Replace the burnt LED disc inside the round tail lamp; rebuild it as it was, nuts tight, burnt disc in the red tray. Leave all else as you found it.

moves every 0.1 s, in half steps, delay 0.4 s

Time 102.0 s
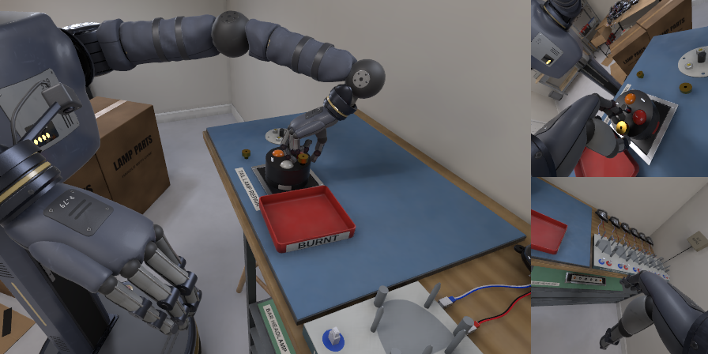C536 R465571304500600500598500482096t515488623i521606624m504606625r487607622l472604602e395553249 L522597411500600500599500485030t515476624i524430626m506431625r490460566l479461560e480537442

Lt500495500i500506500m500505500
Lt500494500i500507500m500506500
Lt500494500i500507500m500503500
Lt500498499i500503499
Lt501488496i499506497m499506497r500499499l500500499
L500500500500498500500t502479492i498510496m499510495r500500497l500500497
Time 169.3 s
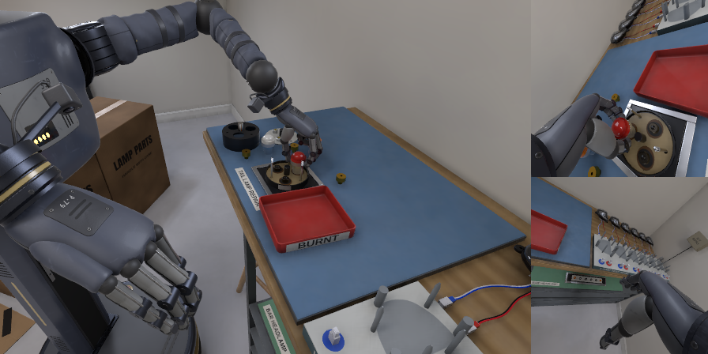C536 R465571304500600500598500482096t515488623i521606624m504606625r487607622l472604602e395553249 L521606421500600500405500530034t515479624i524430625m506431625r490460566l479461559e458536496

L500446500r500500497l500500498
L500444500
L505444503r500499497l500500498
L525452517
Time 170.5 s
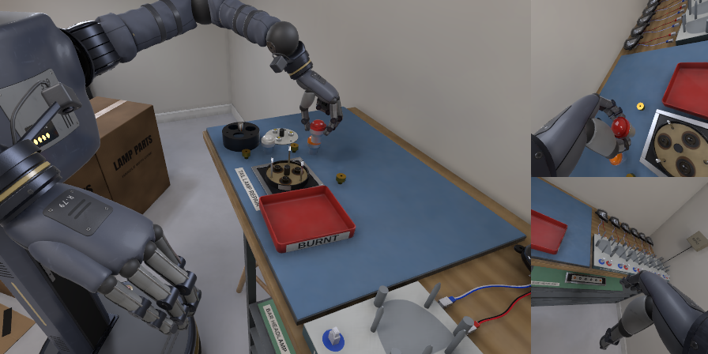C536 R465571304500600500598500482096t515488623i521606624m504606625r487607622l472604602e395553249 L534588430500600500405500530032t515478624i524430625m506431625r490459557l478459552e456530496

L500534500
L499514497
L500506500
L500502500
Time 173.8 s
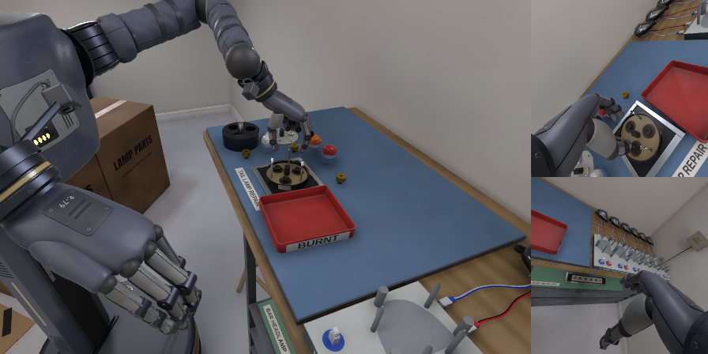C536 R465571304500600500598500482096t515488623i521606624m504606625r487607622l472604602e395553249 L513594417500600500400500499044t514483624i524423625m506424625r490460565l479461560e460528492

L500536500
L500546500t500495500i500505500m500505500
L501546498t500496500i500505500m500504500
L500544500i500502500m500502500e510512489
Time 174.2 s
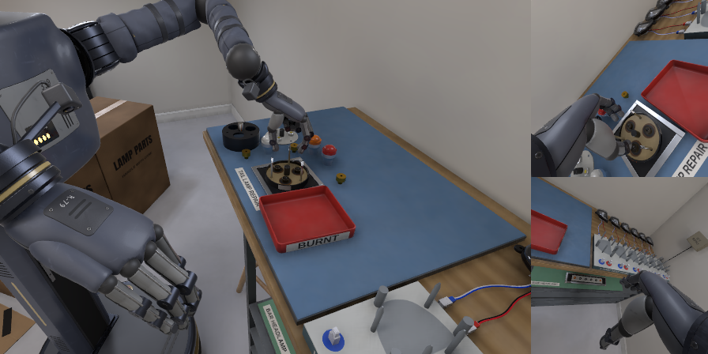C536 R465571304500600500598500482096t515488623i521606624m504606625r487607622l472604602e395553249 L513595418500600500400500499044t514482624i524424625m506424625r490460565l479461560e460528492

L498540499t501493499i499504500m500504499r500499498l500500498
L498528499t500499500i500501500m500501500r500500501l500501500
L500516500
Ll500500501
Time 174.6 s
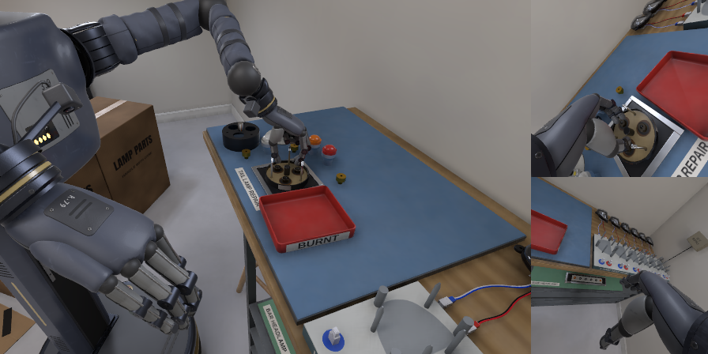C536 R465571304500600500598500482096t515488623i521606624m504606625r487607622l472604602e395553249 L513605417500600500400500499031t515476624i524431625m506431625r490460565l479461560e462532491

hold
hold
L501504503t500495500i500505500m500504500
L500506504500498500500m500505500
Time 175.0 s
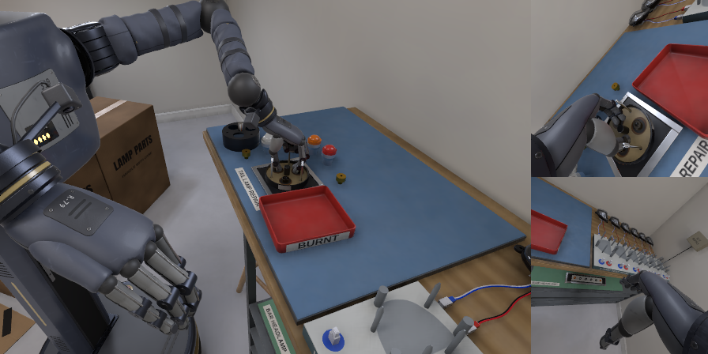C536 R465571304500600500598500482096t515488623i521606624m504606625r487607622l472604602e395553249 L513609417500600500400500499027t515474624i524432625m506432625r491460566l479462559e463534490

Lt500495500i500506500m500505500
L498506504499500502500t500495500i500506500m500505500
Lt500495500i500506500m500505500
Lt500495500i500506500m500505500
Lt500497500i500506500m500506500
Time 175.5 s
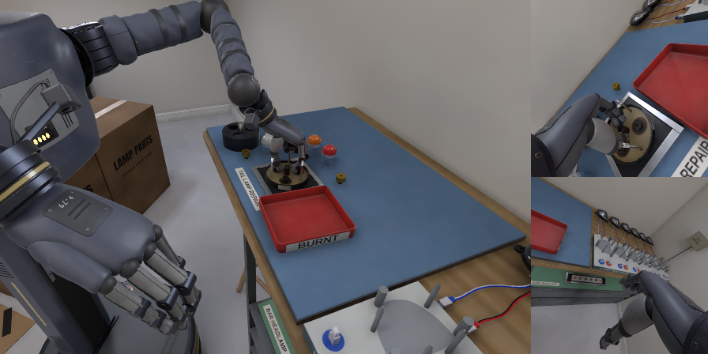C536 R465571304500600500598500482096t515488623i521606624m504606625r487607622l472604602e395553249 L513609418501600501400501499020t515471624i524436626m506436625r490460566l479461559e463534490

Lt500498499i499502499m500502499
Lt500491497i499503498m500504498r500500499l500500499
Lt501484494i498505497m499506496r500500497l500500497
L500504504t502481494i498508497m499508496
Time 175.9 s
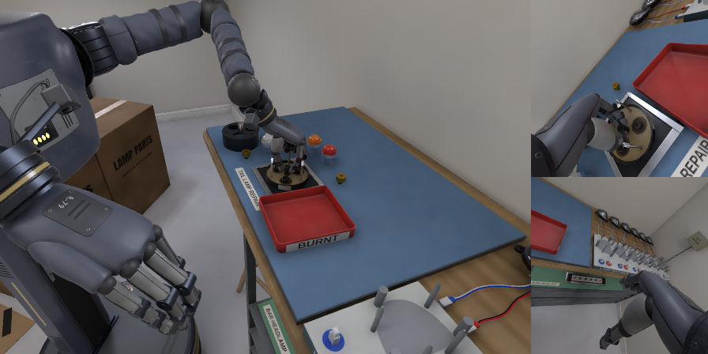C536 R465571304500600500598500482096t515488623i521606624m504606625r487607622l472604602e395553249 L513609418500600501400500499010t515467625i524443626m506441626r490460566l479461559e463534490

L498496504t501483494r500500497l501499497
L499486502r500500497
L499470502l501499498
L499456502500500500500t501489497i499505498m500506497r500500497l500500498
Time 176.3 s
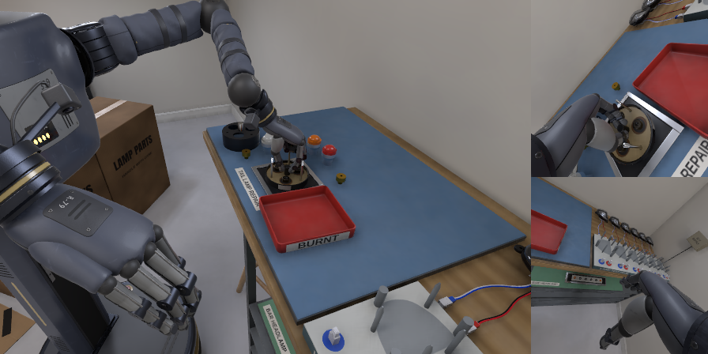C536 R465571304500600500598500482096t515488623i521606624m504606625r487607622l472604602e395553249 L513610418500600501400500499008t515465624i524444625m506442625r491460564l479461557e463534490

L499452502l500500498
L500452500r499500497l500500498
L500452500l500499498e491476504
L502454496e495472497
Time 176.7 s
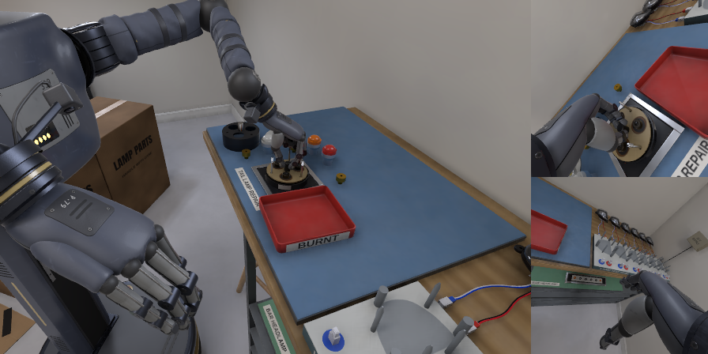C536 R465571304500600500598500482096t515488623i521606624m504606625r487607622l472604602e395553249 L513605418500600500400500499007t515465624i524444625m506441625r491460561l479460555e462533491

L504458475t501488496i499506498m500507497r500499499l500499499
L509466448t501486495i498507498m500508497
L514480417t501485494m500508496r500499499
L518494397t501484494i498508497m499509496r500499499
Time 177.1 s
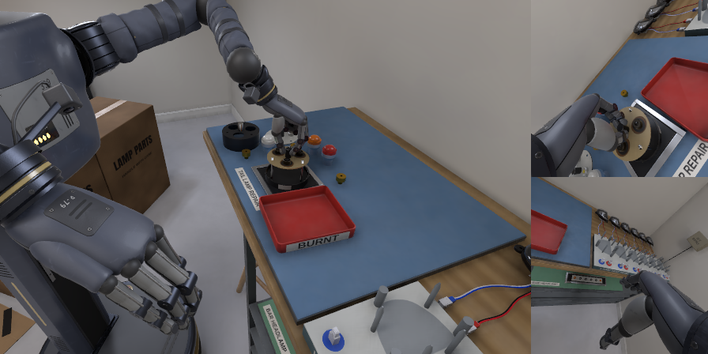C536 R465571304500600500598500482096t515488623i521606624m504606625r487607622l472604602e395553249 L513595418500600500400500499008t515465624i524444625m506441625r490460558l479459552e460529492

L519502390e551490398
L518508392r500498499e544494394
L516530405e536512408
L512552421e530528421
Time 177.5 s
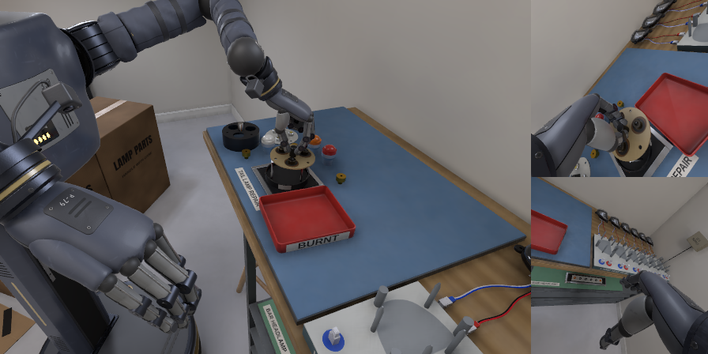C536 R465571304500600500598500482096t515488623i521606624m504606625r487607622l472604602e395553249 L515589405500600500400500499007t515465624i524444625m507441625r490459557l478458551e465525483

L509558453e520532449
L503550481e511528474
L501532498e505518496
L499514502t501490497i499505498m500507497e502508501
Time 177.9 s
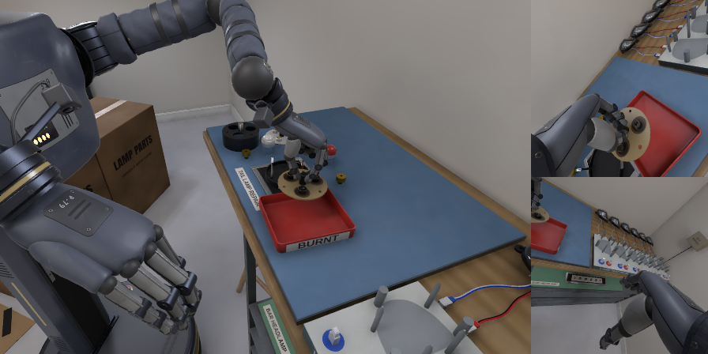C536 R465571304500600500598500482096t515488623i521606624m504606625r487607622l472604602e395553249 L519594383499600501400499499007t515464624i524444625m506441625r490457556l478458551e475524462

Lt501488496
Lt501486495i499506497m500508496
Lt501484495i498507498m500509496
Li498507498
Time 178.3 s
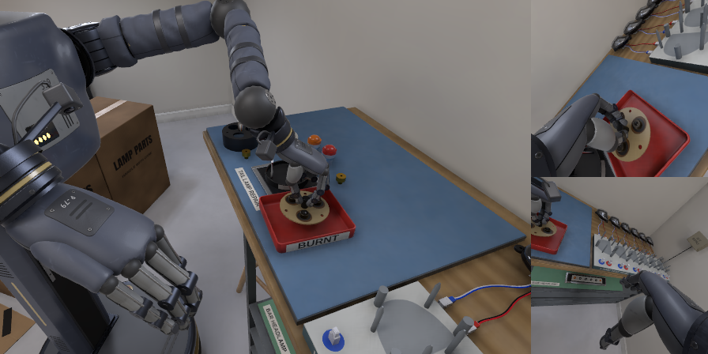C536 R465571304500600500598500482096t515488623i521606624m504606625r487607622l472604602e395553249 L520603379500600500400500499007t515464624i524444625m506441625r490457556l478458551e478530454

hold
hold
L500514500
L498530499
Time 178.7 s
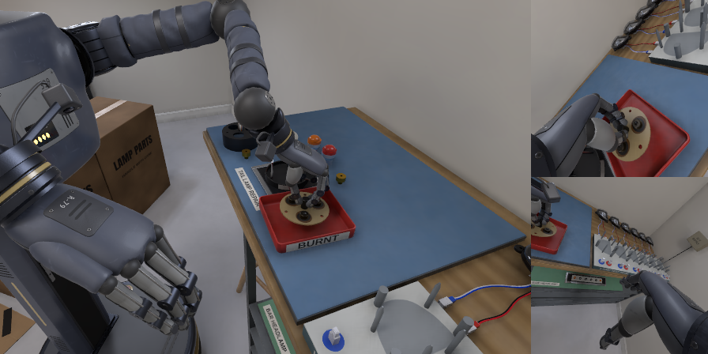C536 R465571304500600500598500482096t515488623i521606624m504606625r487607622l472604602e395553249 L520603379500600500400500499007t515464624i524444625m506441625r490457556l478458551e478530454

L498536499
L500532500
L500522500
L500512500
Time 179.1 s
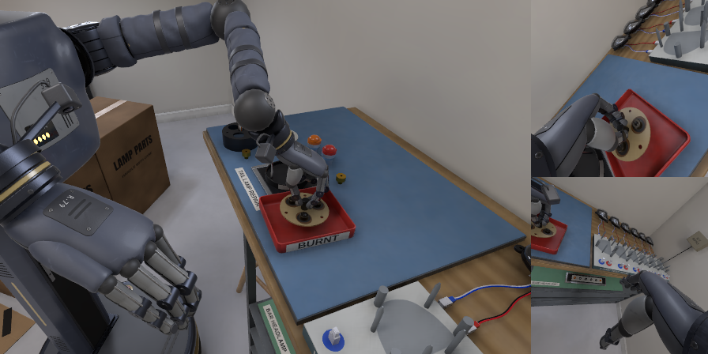C536 R465571304500600500598500482096t515488623i521606624m504606625r487607622l472604602e395553249 L520605379500600500400500499007t515464624i524444625m506441625r490457556l478458551e478531454

L500504500
hold
hold
L499500502500502500500t500492498i499504499m500505498
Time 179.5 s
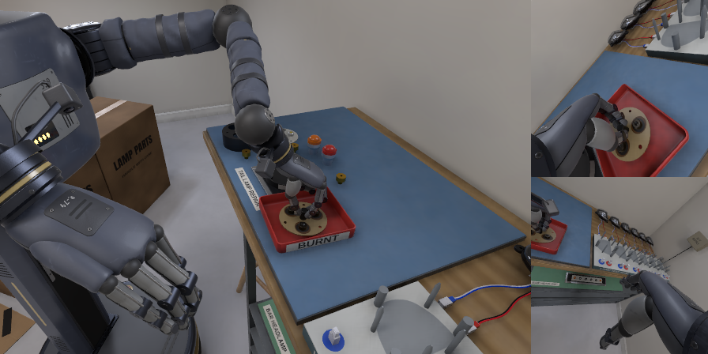C536 R465571304500600500598500482096t515488623i521606624m504606625r487607622l472604602e395553249 L520611378500600500400500499007t515464624i524444625m506441625r490457556l478458551e479535453

Lt500501500i500501500m500501500
Lt500501500i500498500m500498500
Lt500502500i500497500m500497500
Lt500503500i500496500m500496500
Lt500507500i500490500m500492500r500501502l500501501
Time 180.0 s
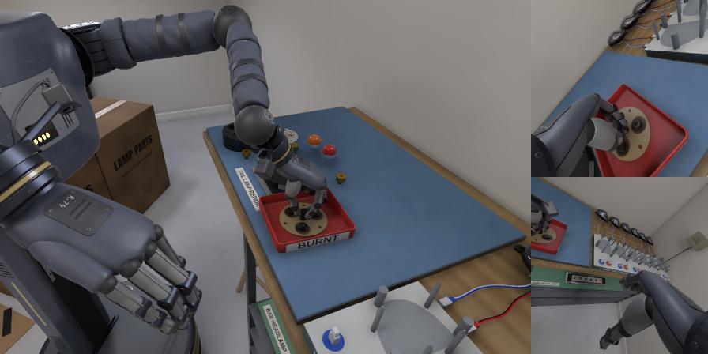C536 R465571304500600500598500482096t515488623i521606624m504606625r487607622l472604602e395553249 L520612378500600500400500500008t515465625i524444626m506441625r490457556l478458551e479535453

Lt500507500i500490500r500503503l500501504
L500500500i500493500r500502506l500501503
Ll501501505
L500496500r500500503
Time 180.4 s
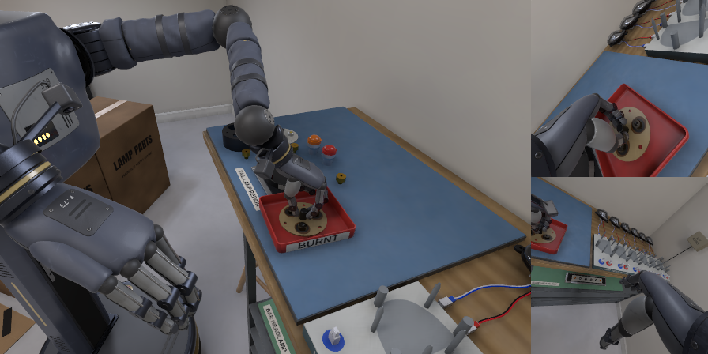C536 R465571304500600500598500482096t515488623i521606624m504606625r487607622l472604602e395553249 L520612379500600500400500500015t515469625i524440626m506437626r490457556l478458551e479535453

L500480500m501499500r500500502l500501504e497484501
L500458504r500500502l500500502e495470506
L498432517500502500500r500500502e489462526
L496422538r500500502e481458549
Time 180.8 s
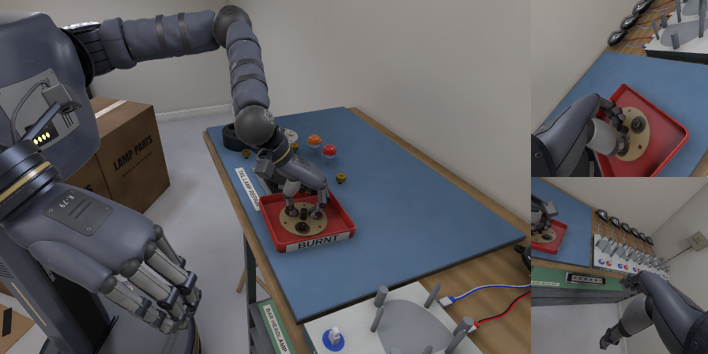C536 R465571304500600500598500482096t515488623i521606624m504606625r487607622l472604602e395553249 L520612379500600500400500500028t515474625i524432626m506432625r490460562l479460556e479536453

L494442571500504500500l500500501e473466574
L492470597500506500500
L492490611
L491498613499504502500
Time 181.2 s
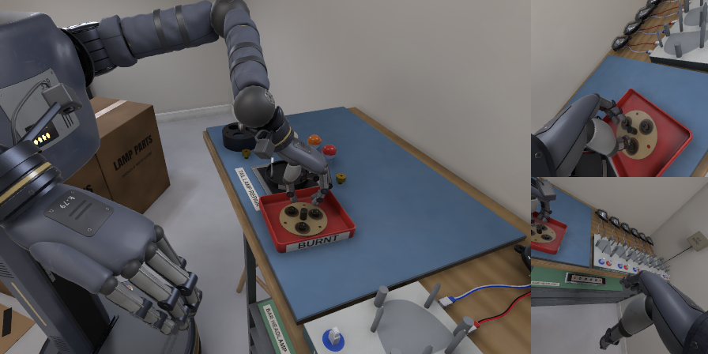C536 R465571304500600500598500482096t515488623i521606624m504606625r487607622l472604602e395553249 L520601381500600500400500501028t515475625i524432626m507431625r490460565l479461559e478530456

L492500611500506500500e442506598
L490500610500506500500
L490498610502506501500
L491500613502506501500
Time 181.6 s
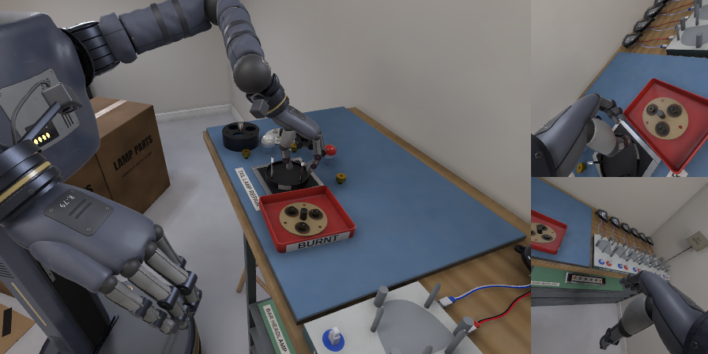C536 R465571304500600500598500482096t515488623i521606624m504606625r487607622l472604602e395553249 L518595402500600500400500504028t515475625i524432626m507431625r490460566l478461560e470526475

L492500611500506500500
L492500611500504500500e417528568
L490500610500504500500e415528559
L490500610500506500500e415530550
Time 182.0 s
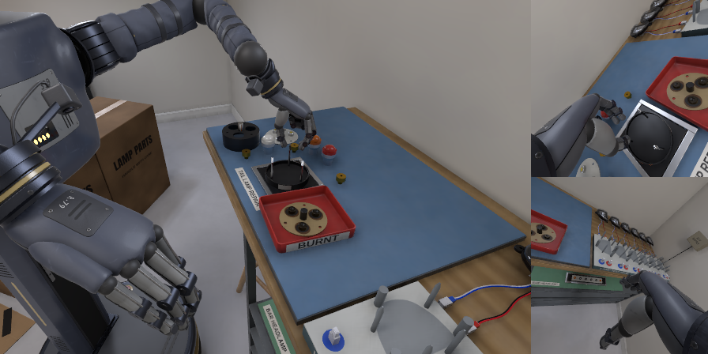C536 R465571304500600500598500482096t515488623i521606624m504606625r487607622l472604602e395553249 L516595426500600500400500508028t515475625i524432626m507431625r490460566l478461560e457529496

L492500611500506500500
L492508606502506501500
L492530593
L495550574500504500500
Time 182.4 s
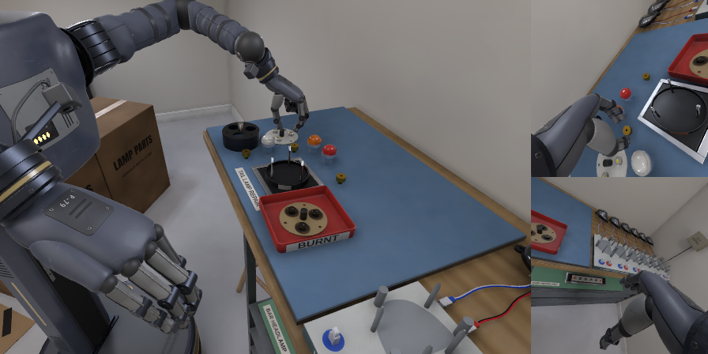C536 R465571304500600500598500482096t515488623i521606624m504606625r487607622l472604602e395553249 L514595450500600500401500512028t515475625i524432626m507431625r490460566l478461560e438536511

L498550542
L499538515
L499522502
L501510498
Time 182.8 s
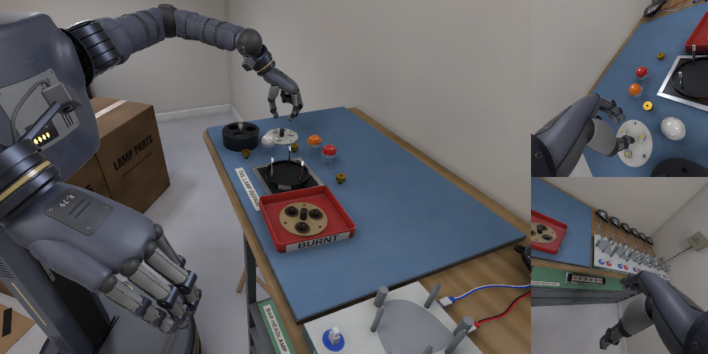C536 R465571304500600500598500482096t515488623i521606624m504606625r487607622l472604602e395553249 L512599471500600500401500516028t515475625i524432626m507431625r490460566l478461560e423543519

hold
L500500500
hold
hold
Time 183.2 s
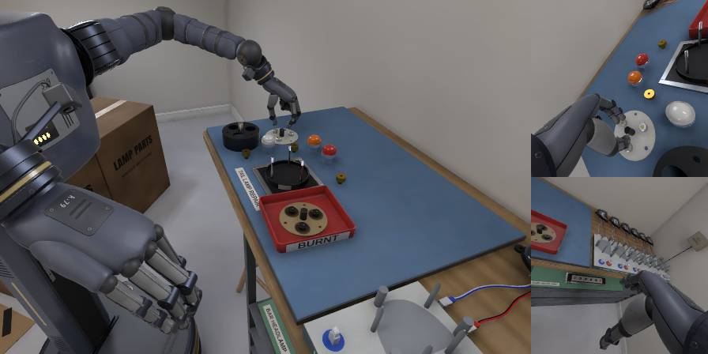C536 R465571304500600500598500482096t515488623i521606624m504606625r487607622l472604602e395553249 L512606475500600500401500517028t515475625i524432626m507431625r490460566l478461560e420545520

L498512499
L497524501
L497526501
L500522500
L500514500
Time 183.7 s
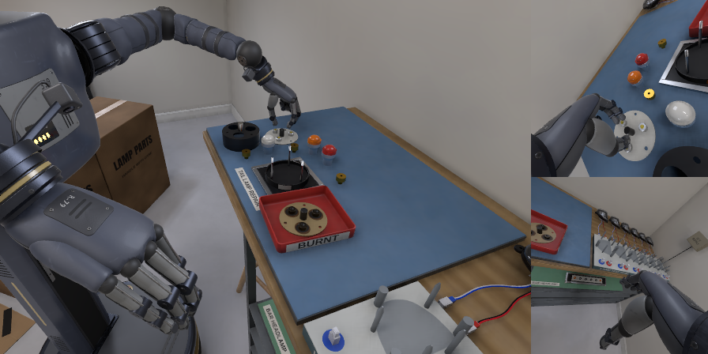C536 R465571304500600500598500482096t515488623i521606624m504606625r487607622l472604602e395553249 L512607475500600500401500517028t515475625i524432626m507431625r490460566l478461560e420545520

L500508500
L500504500
hold
Lm499500500
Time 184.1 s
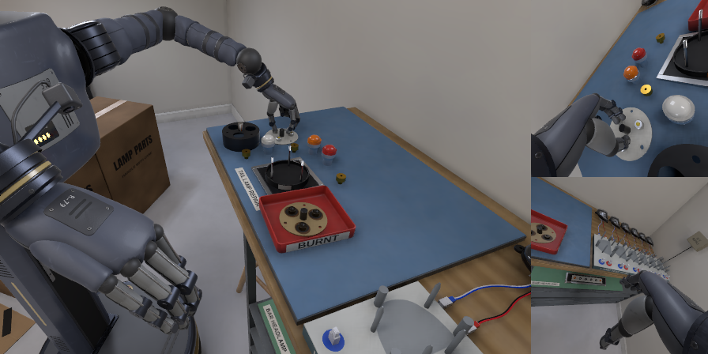C536 R465571304500600500598500482096t515488623i521606624m504606625r487607622l472604602e395553249 L512612475500600500401500517028t515475625i524432626m507431625r490460566l478461560e421545519

hold
Lt500495500i500505500m500504500
Lt500494500i500506500m500505500
L500502500500498500500t500494500i500506500m500505500
Lt500495500i500506500m500505500
L500500500500502500500t500495500i500506500m500505500
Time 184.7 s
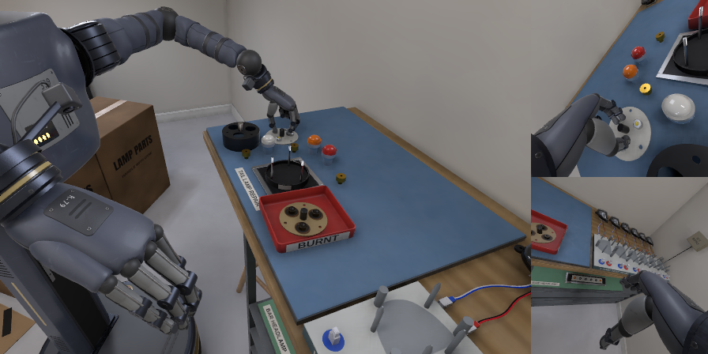C536 R465571304500600500598500482096t515488623i521606624m504606625r487607622l472604602e395553249 L512613475500600500401500517028t515475625i524432626m506431625r490460566l478461560e421545519

Lt500495500i500506500m500505500
Lt500499500i500507500m500505500
Lt500496499i499503499m500502499
Lt501489496i498505497m500504497r500500499l501500498
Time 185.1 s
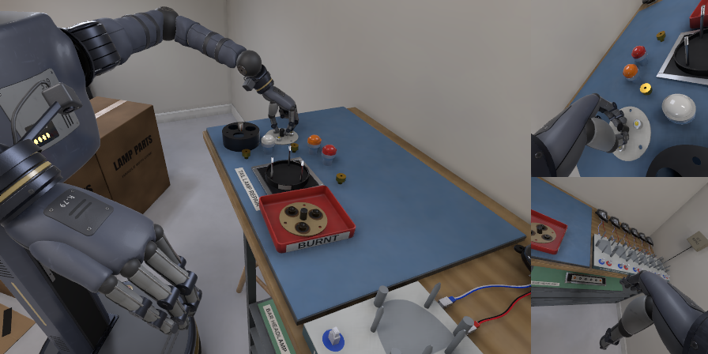C536 R465571304500600500598500482096t515488623i521606624m504606625r487607622l472604602e395553249 L512613475500600500401500516013t515467625i524440626m506438625r490460566l478461560e421545519

Lt502481494i498506497m500506497r500500497
L498492499t502481493i498508497m499507497l501500497
L498478499m499508497r500500497
L499448493t502484494i498509496m499509496r500500497l500500498
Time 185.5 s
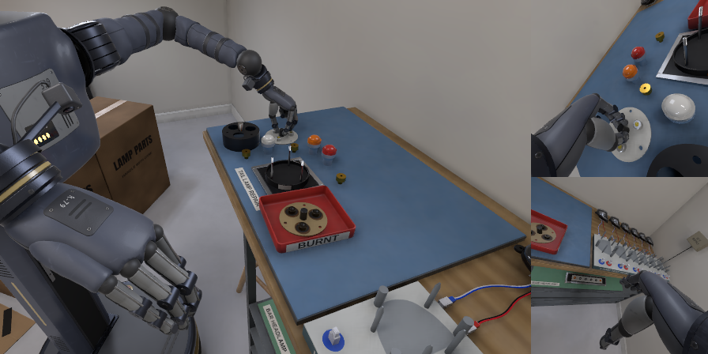C536 R465571304500600500598500482096t515488623i521606624m504606625r487607622l472604602e395553249 L512613475500600500401500517009t515467625i524444626m506441626r490460566l478461560e421545519

L499422484500498500500r500500497l500500498
L502410462502496501500
L502416440502494501500r500500497l500499498
L501438415500494500500
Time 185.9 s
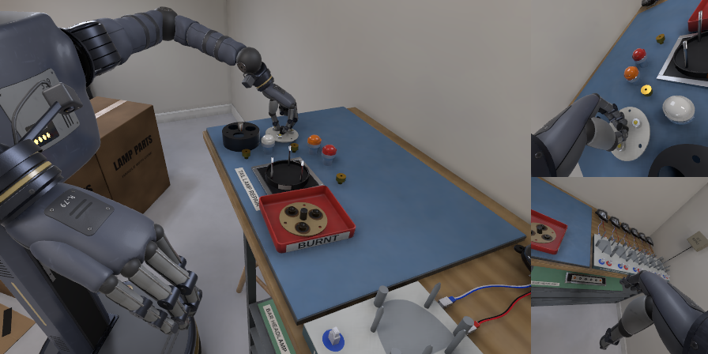C536 R465571304500600500598500482096t515488623i521606624m504606625r487607622l472604602e395553249 L512610475500600500401500517007t515463624i524443626m506440626r490460562l479461557e421545520

L501462399500492500500t501484494r500499498l500499498
L503484391500490500500
L502496388500490500500r499499499l500499498e582458455
L502500388499490502500
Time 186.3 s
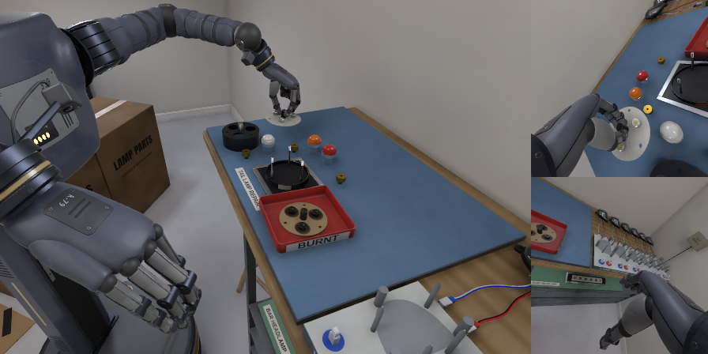C536 R465571304500600500598500482096t515488623i521606624m504606625r487607622l472604602e395553249 L512592465500600500401500513007t515464624i524443625m505441625r491460559l479460554e423543519

L501498390500490500500
L501502394500490500500r500499499
L501504403500492500500e571474429
L501512437e546486452
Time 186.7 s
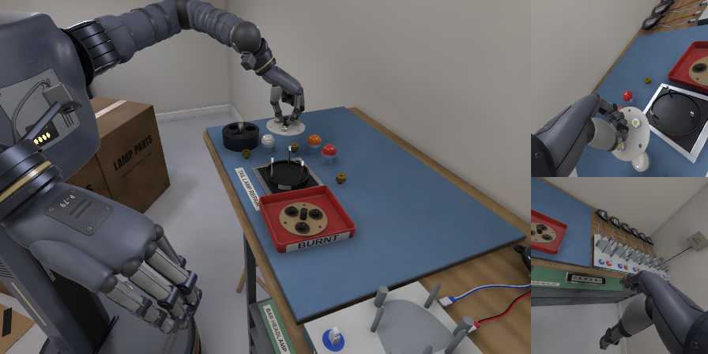C536 R465571304500600500598500482096t515488623i521606624m504606625r487607622l472604602e395553249 L513589442500600500400500507007t515464624i524444625m505441625r490459557l478459552e439535511

L499516472498498499500e521500477
L499514493e507506495
L500510500e503500495
Le500502500
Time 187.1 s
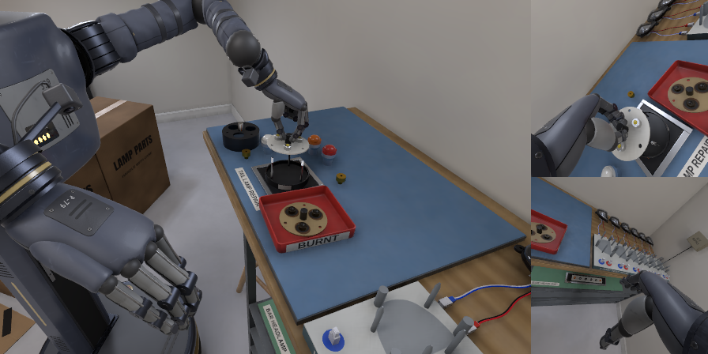C536 R465571304500600500598500482096t515488623i521606624m504606625r487607622l472604602e395553249 L513589420500600501400500500007t515464624i524444625m505441625r490458556l478458551e456529496

hold
hold
hold
hold
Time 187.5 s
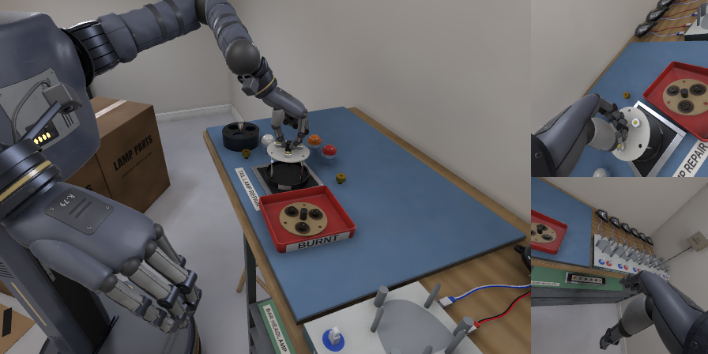C536 R465571304500600500598500482096t515488623i521606624m504606625r487607622l472604602e395553249 L513592418500600500400500500007t515464624i524444625m505441625r490458556l478458551e459529493

hold
L498500499500506500500
L499502497500512500500
L498508499
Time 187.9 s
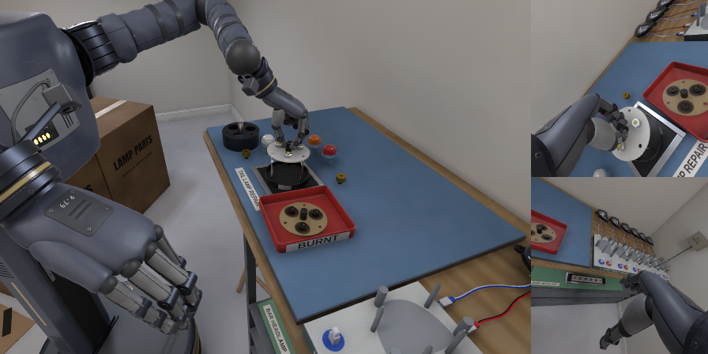C536 R465571304500600500598500482096t515488623i521606624m504606625r487607622l472604602e395553249 L513592418500600500400500500007t515464624i524444625m505441625r490458556l478458551e459529493

L500514500
L500516500
L500518500
L500524500
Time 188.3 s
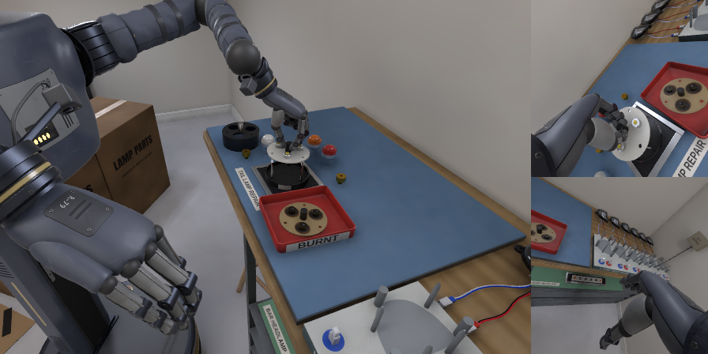C536 R465571304500600500598500482096t515488623i521606624m504606625r487607622l472604602e395553249 L513593418500600500400500505007t515464624i524444625m505441625r490458556l478458551e459530494

L500532500i499508497m500510495r500499499
L500538500
L500540500t500485494e507512495
L500540500e507512495
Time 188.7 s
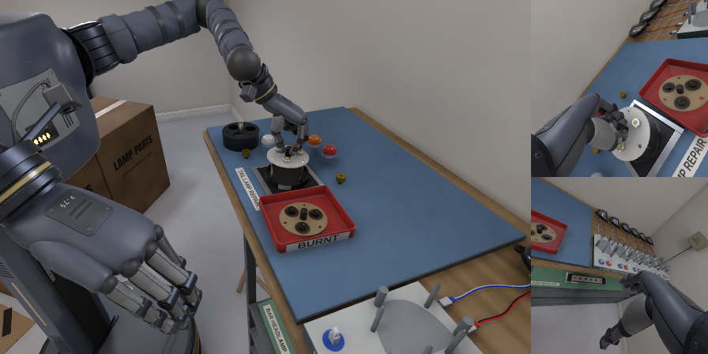C536 R465571304500600500598500482096t515488623i521606624m504606625r487607622l472604602e395553249 L513597418500600500400500505007t515464624i524444625m505441625r490458556l478458551e459531494

L500536500e505510494
L498526499e505510496
L500512500
hold
